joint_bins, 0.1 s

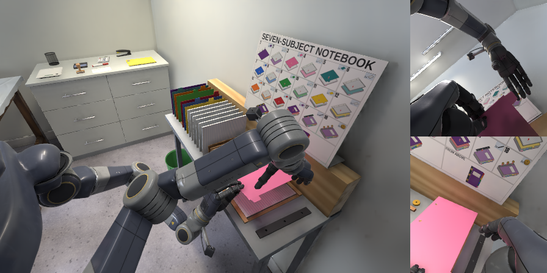R joints -39 104 58 60 -66 -98 -11, 612 -83 180, -9 20 -97, 99 -4 -10, 96, tips 15 -12 123, 21 106 124, 4 106 125, -13 107 122, -28 104 102. L joints 20 52 -99 82 -93 -83 114, 563 1 86, 97 -5 25, 25 3 -97, 0, tips 16 -43 123, 21 -54 125, 6 -52 124, -12 -50 121, -27 -50 108. Torso joints 338. Base. Camera 277 -320 594, 37 71 -60, 88 -47 -1

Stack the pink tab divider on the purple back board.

128 128 128 128 128 128 128 255 128 128 128 128 128 128 128 128 128 128 128 128 128 128 128 129 126 126 126 127 127 132 0 127 129 129 128 129 128 128 128 128 128 128 128 128 128 128 128 128 128 128
